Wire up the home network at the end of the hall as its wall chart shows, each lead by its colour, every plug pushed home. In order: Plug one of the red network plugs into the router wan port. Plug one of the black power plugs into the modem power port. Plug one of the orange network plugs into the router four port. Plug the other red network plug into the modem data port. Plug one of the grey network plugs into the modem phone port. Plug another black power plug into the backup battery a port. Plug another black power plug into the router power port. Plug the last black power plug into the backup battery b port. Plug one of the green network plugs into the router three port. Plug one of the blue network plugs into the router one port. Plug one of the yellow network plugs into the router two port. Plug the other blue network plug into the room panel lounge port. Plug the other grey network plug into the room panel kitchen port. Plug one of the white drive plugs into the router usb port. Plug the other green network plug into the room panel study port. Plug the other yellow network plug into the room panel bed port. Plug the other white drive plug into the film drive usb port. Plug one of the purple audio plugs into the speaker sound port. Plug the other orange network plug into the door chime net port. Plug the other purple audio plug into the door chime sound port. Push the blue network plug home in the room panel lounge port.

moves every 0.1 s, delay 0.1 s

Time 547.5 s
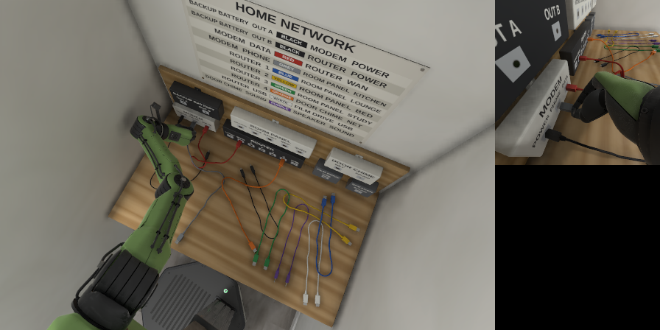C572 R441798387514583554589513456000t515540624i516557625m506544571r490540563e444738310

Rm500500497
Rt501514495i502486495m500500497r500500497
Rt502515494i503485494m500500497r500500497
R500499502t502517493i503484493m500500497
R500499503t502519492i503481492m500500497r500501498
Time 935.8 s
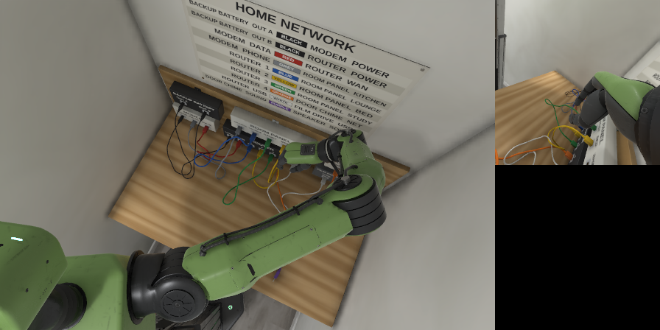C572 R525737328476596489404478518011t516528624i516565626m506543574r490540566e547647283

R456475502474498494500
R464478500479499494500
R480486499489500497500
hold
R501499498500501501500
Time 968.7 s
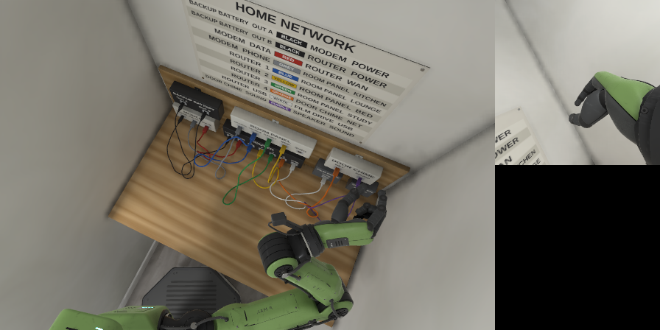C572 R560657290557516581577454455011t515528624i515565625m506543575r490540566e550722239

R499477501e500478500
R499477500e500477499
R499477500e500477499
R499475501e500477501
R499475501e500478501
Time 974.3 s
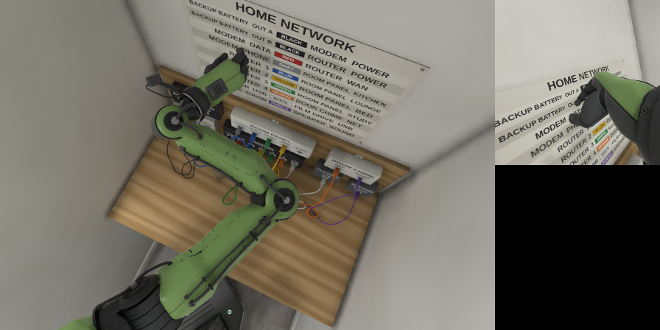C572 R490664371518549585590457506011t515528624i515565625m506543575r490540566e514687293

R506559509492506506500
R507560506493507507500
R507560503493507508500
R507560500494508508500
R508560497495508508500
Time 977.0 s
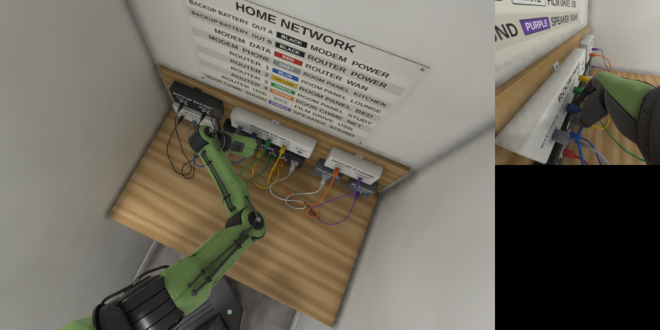C572 R501765363523583551591500458009t515529625i515564626m506543575r490540566e497729283

Rt500506500i501494500
Rt500505500i500500499
Rt501510497i502489497m500500499r500500499
Rt503521492i504478491m500500497r500500497
Rt504528487i506470486
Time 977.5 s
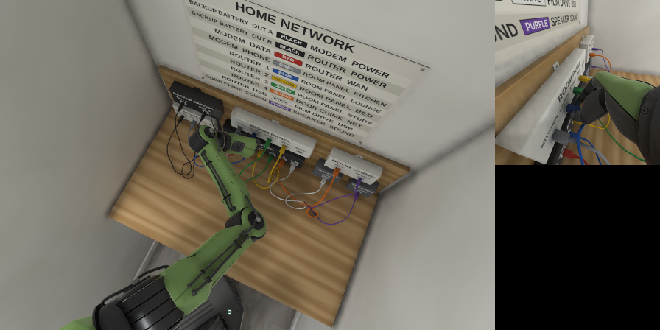C572 R501765363523583551591500458002t515535624i517560626m506543573r490540565e497729283

Rm500500497r500500497
Rt503527488i504470486m500500497r500500497
Rm500500497r500500497
Rm500500497r500500497
hold
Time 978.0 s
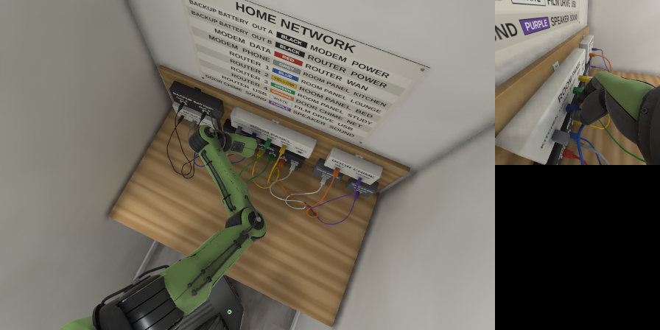C572 R502765363523583551591500458001t515535624i517560626m506543569r490540561e497729283

Rm500500497r500501497
Rt505534483i506465481m500500497
R499500502t505536481i506463479m500500497r500501498
R499500503i507463479m500501497r500501499
R498500504499500501500t506536481
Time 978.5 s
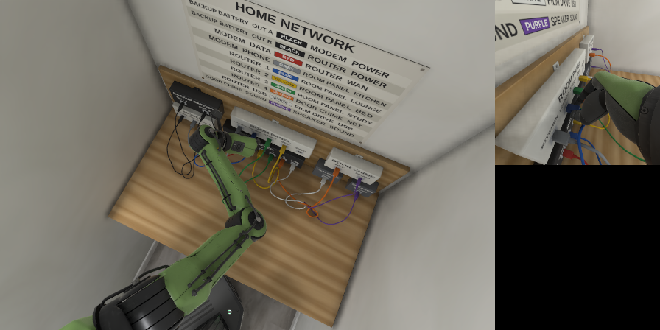C572 R502765363523583551591501458001t514536624i516560626m506544565r490541557e497729283

Rr500501499
R499500504
hold
hold
R500501505
R499502507500499501500
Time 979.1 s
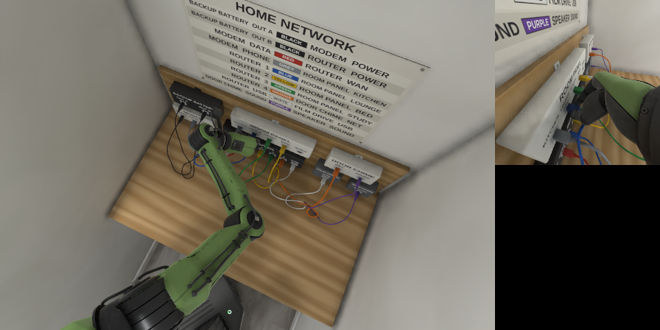C572 R501765364522584550591501457001t515536624i516560625m506545563r490543556e496729284

R499501508
R500501509500499501500
R500501509t506534483
hold
hold
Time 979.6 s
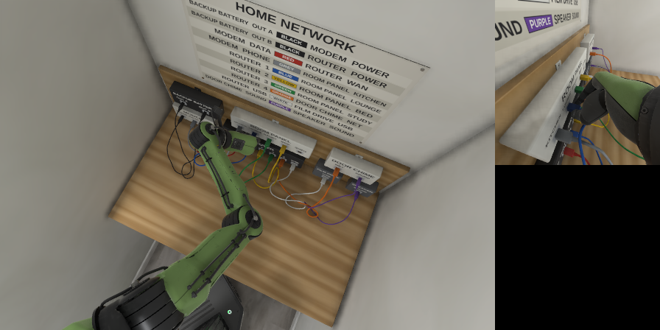C572 R501765365522584549590501457000t514538623i515562626m506545563r490543556e495729285

R500501510501499501500
R501500512
Rt506533482
hold
hold
R500501510
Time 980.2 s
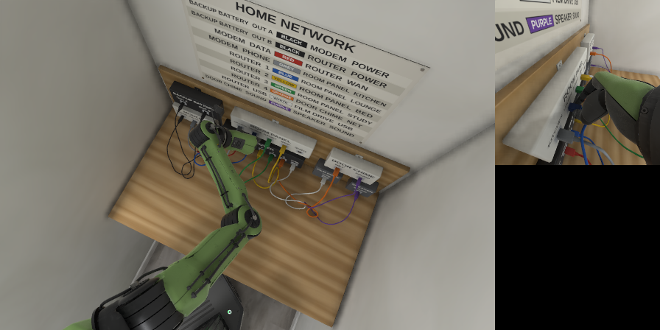C572 R501765365521585549590502457000t511540622i515564626m506545563r490543556e494729286

hold
R500500512500498501500
R500499513
R500499513
hold
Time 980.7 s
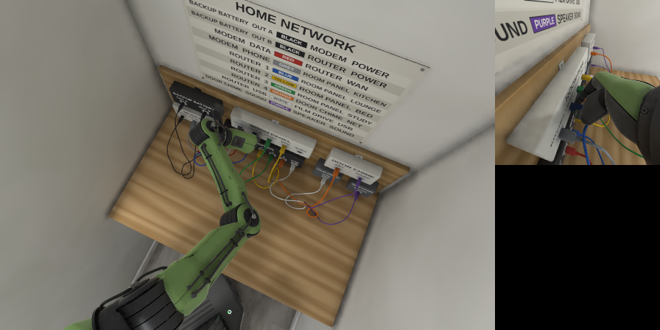C572 R501765366521585548590502457000t509541621i515565626m506545563r490543556e493729287

hold
hold
R502498507502498499500
R504497504503499498500t508523490i506466486
R504496504t503508497i502488497
Rt500500499i500502500
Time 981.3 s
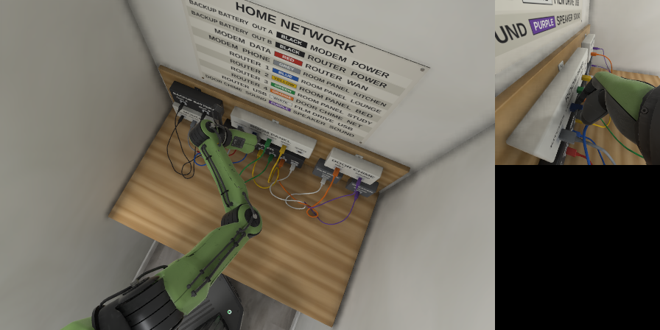C572 R501764366522584549590502457000t508540622i515565626m506544563r490543556e495728286

Rt501499500i500503500
Rt501498500i500503500
R501500500t501497500i500504500
hold
Ri500503500
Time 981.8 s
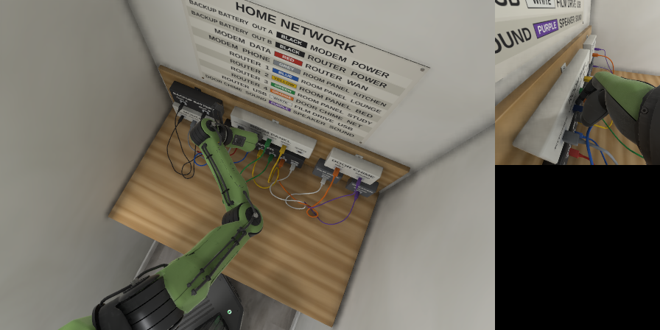C572 R502763367522584550591502458005t508537622i515570626m506544563r490543556e495728286

hold
R499500500
hold
Rt501499500m500500501
Rt503496501i500496499m500499505r500498505
R499500497t504494502i500495499m500498507r500497506
R496503486500500498500t504495502i500495499m500499507r500498506
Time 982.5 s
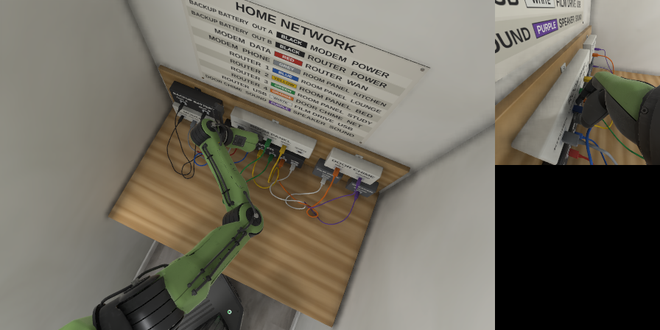C572 R502764367522584550591502458008t511533622i515569626m506544566r490541559e495728286

R493506475501501498500t503497502r500500505
R494505480t502498501m500501504
Rm500500502r500500503
R500500500t501500500i500499500m500500502
Rt501505500i501496500m500501502
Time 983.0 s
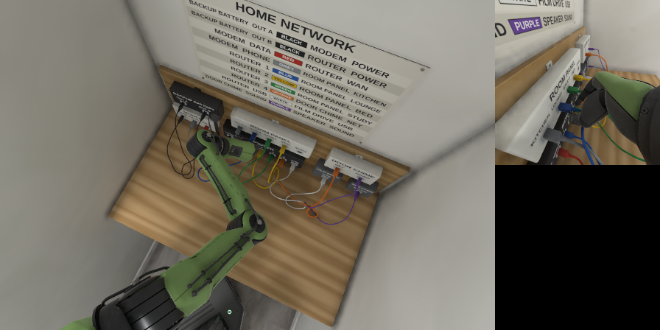C572 R500765360524583551590500457011t515528624i515566625m507543573r490540566e498730281

R500500500500500500500t500505500
Rt500505500i500495500
Rt500505500i500496500
Rt500505500i500496500
Rt500505500i501495500
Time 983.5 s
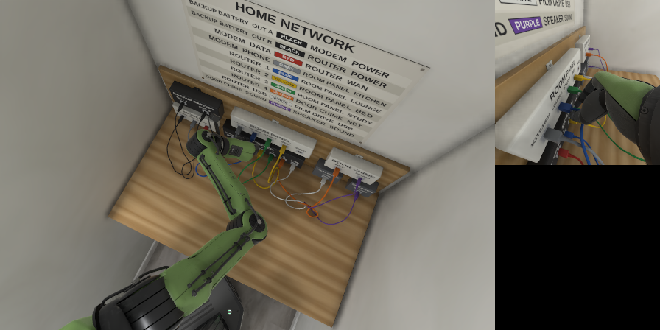C572 R500765360524583551590500457001t516536625i516560625m507544575r490540566e498730281

Rt499505500i500495500
Rt499505500i500495500
Rt500506498i501495498
Rt501517494i503484494m500500497r500501498
Rt503526489i505475489r500500497
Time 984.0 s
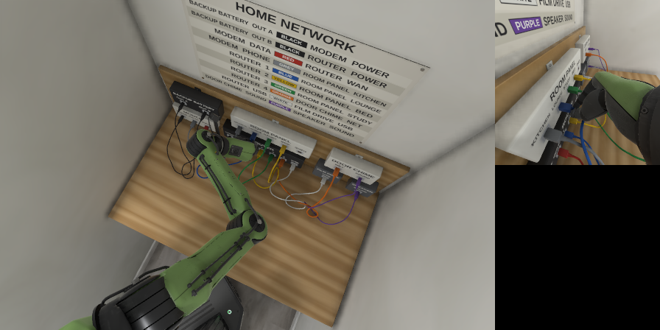C572 R500765360524583551590500457000t515539625i516556626m507544574r490540566e498730281

Rt503529487i505472487m500500497r500500497
Rm500500497r500500497
Rt503530486i506472486m500500497r500500497
Rm500500497r500500497
Rt503531485i506471485m500500497r500500497
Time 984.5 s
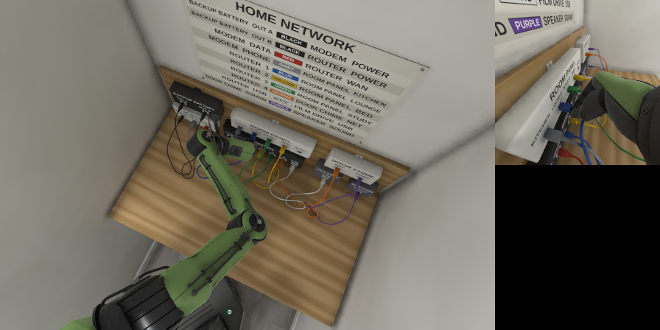C572 R500765360524583551590500457000t515540625i516555626m507544569r490540560e498730281

Rm500500497r500501497
Rm500500497
R500499501t504535481i507467481m500500497r500501498
R500499502t505538479i508464478m500500497
R500499503t505539478i508463477m500501498r500501499
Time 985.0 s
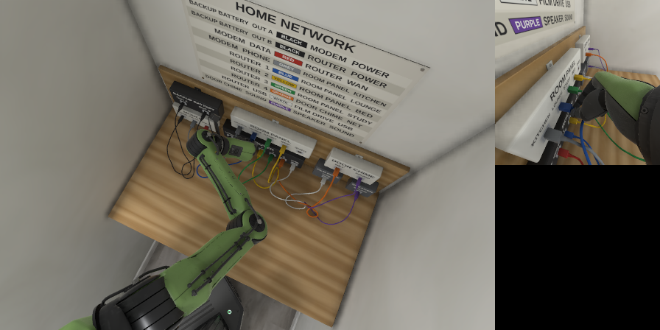C572 R500765360524583551590500457000t515540625i516555626m507544564r490542557e498730281

R500499504500500501500
Rr499501499
R500500504
hold
hold
R501500505
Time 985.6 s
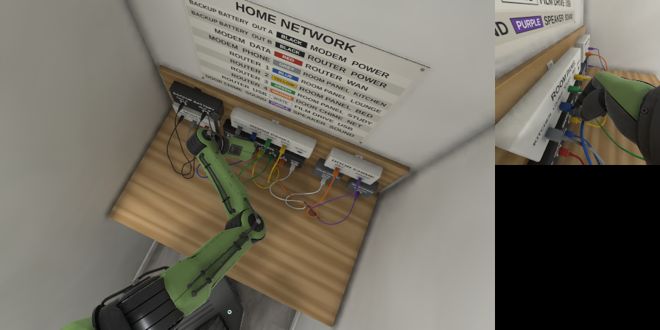C572 R500765360524583550590501456000t514541624i516555626m507545563r489543556e497730282

R502500507
R502499508
R503499509500499500500
R503500509
hold
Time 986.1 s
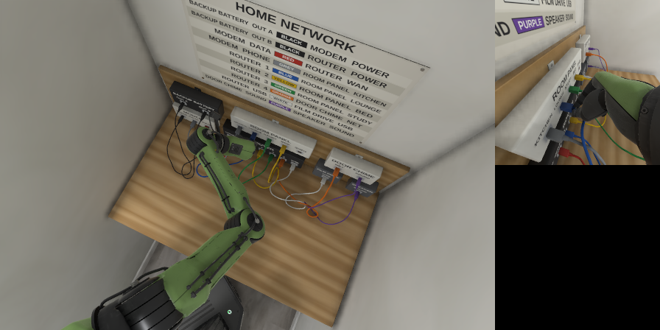C572 R500765361524584549590500456000t513541624i516556626m507545563r489543556e496730283

hold
R502500510501499501500
R502499511
R503499511
R503500512
hold
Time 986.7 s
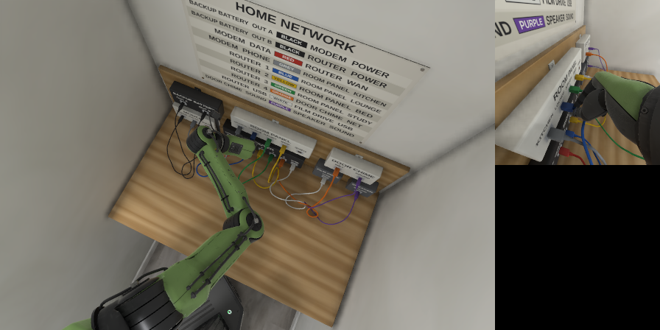C572 R500765361524584549590501456000t512542624i516557626m507545563r489543556e496730283

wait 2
R503499513
R503498514
R503498514501498501500
hold
R504499514
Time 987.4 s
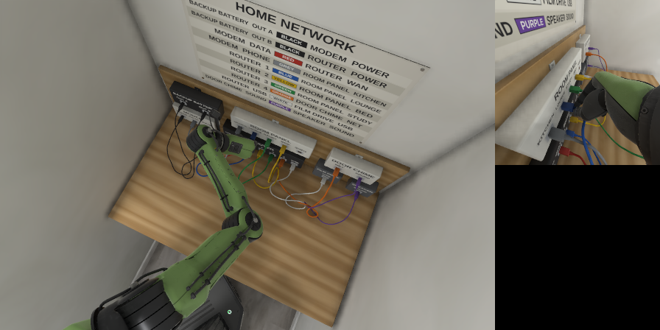C572 R500765362523584548590501455000t511544623i516558626m507545563r489543556e495730284

hold
hold
R505496509502498499500
R505494506502498498500t509534480
R505494506502498498500t507524487i506470484m500500502r501499502
Rt505503497i502490495m500499503r501499505
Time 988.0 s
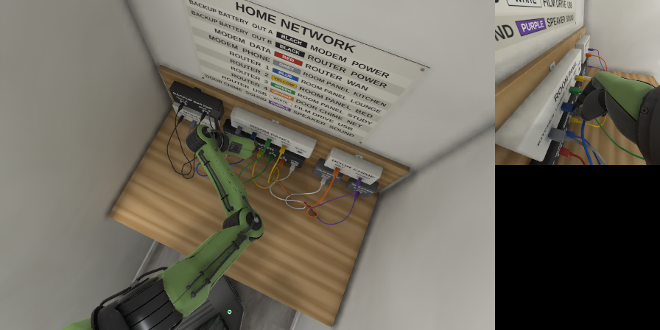C572 R500764361524584549590500456000t511543623i516558626m507545563r489543556e496729283

R504496507t504488501i500506499m500499509r501498509
Rt504486501i499509500m500499505r500498508
Rt503486501i499510500
Rm499500502
Rt500499500i500501500
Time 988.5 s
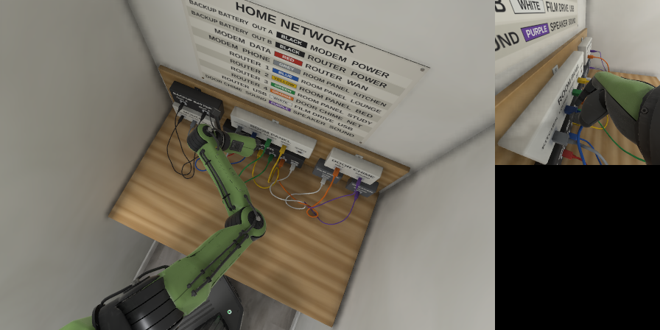C572 R501763363524583550590500457011t515529624i515565625m507544570r490540565e497728284

R499499498i500499500
Rt499502500m500500502
Ri500498500
Rt500501500m500500502
hold
